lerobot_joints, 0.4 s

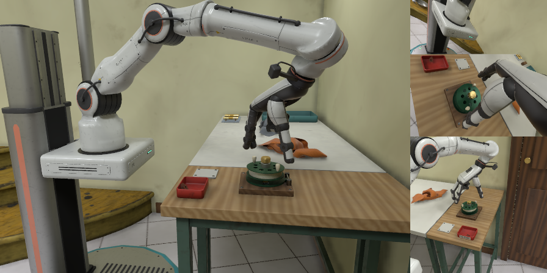R joints 21 48 57 -31 135 161, 613 -157 106, -1 0 -100, -60 80 1, 136, tips 22 -14 176, 32 144 178, 9 143 178, -14 57 94, -30 55 85. Torso joints 443. Base. Camera 564 -911 310, -15 96 -22, 99 15 -2
{"j1.pos": 21.2, "j2.pos": 48.4, "j3.pos": 57.1, "j4.pos": -31.2, "j5.pos": 135.4, "j6.pos": 161.4, "grip.pos": 100, "thumb_x.pos": 21.7, "thumb_y.pos": -13.7, "thumb_z.pos": 175.8, "index_x.pos": 32.1, "index_y.pos": 144.2, "index_z.pos": 178.4, "middle_x.pos": 8.7, "middle_y.pos": 142.6, "middle_z.pos": 178.1, "ring_x.pos": -13.8, "ring_y.pos": 57.5, "ring_z.pos": 94.0, "little_x.pos": -29.9, "little_y.pos": 55.5, "little_z.pos": 84.8, "t1.pos": 443.0, "forward.pos": 0.0, "left.pos": 0.0, "turn_left.pos": 0.0}

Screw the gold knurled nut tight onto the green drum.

{"j1.pos": 20.6, "j2.pos": 48.7, "j3.pos": 56.6, "j4.pos": -34.7, "j5.pos": 137.8, "j6.pos": 156.5, "grip.pos": 98, "thumb_x.pos": 21.4, "thumb_y.pos": -7.1, "thumb_z.pos": 176.1, "index_x.pos": 33.8, "index_y.pos": 144.5, "index_z.pos": 177.9, "middle_x.pos": 8.9, "middle_y.pos": 145.6, "middle_z.pos": 177.7, "ring_x.pos": -13.8, "ring_y.pos": 57.5, "ring_z.pos": 94.0, "little_x.pos": -29.5, "little_y.pos": 55.5, "little_z.pos": 85.0, "t1.pos": 443.0, "forward.pos": 0.0, "left.pos": 0.1, "turn_left.pos": 0.0}
